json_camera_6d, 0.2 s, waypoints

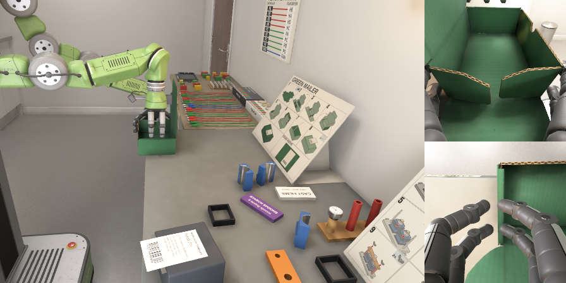R -195 -30 1033, -6 94 35, -21 -35 91, 8, tips 18 -14 146, 18 11 147, -18 13 146, -18 -11 147. L -237 -59 1232, 15 69 -71, -98 2 -19, 126, tips 19 81 143, 18 -81 142, -18 -81 143, -18 80 143. Base. Camera 1353, 7 -91 -41
{"right": {"position": [-0.195, -0.030, 1.033], "rotation": [-0.975, 0.024, -0.221, -0.215, -0.350, 0.912], "gripper": 0.008, "thumb": [0.018, -0.014, 0.146], "index": [0.018, 0.011, 0.147], "middle": [-0.018, 0.013, 0.146], "ring": [-0.018, -0.011, 0.147]}, "left": {"position": [-0.237, -0.059, 1.232], "rotation": [0.120, -0.727, -0.676, -0.981, 0.016, -0.192], "gripper": 0.126, "thumb": [0.019, 0.081, 0.143], "index": [0.018, -0.081, 0.142], "middle": [-0.018, -0.081, 0.143], "ring": [-0.018, 0.080, 0.143]}, "base": [0.000, 0.000, 0.000]}

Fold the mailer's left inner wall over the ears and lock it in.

{"right": {"position": [-0.194, -0.024, 1.036], "rotation": [-0.975, 0.023, -0.221, -0.215, -0.351, 0.912], "gripper": 0.000, "thumb": [0.018, -0.010, 0.147], "index": [0.018, 0.006, 0.147], "middle": [-0.018, 0.009, 0.147], "ring": [-0.018, -0.006, 0.147]}, "left": {"position": [-0.237, -0.059, 1.232], "rotation": [0.120, -0.727, -0.677, -0.981, 0.016, -0.192], "gripper": 0.126, "thumb": [0.019, 0.081, 0.143], "index": [0.018, -0.080, 0.143], "middle": [-0.018, -0.081, 0.143], "ring": [-0.018, 0.081, 0.143]}, "base": [0.000, 0.000, 0.000]}
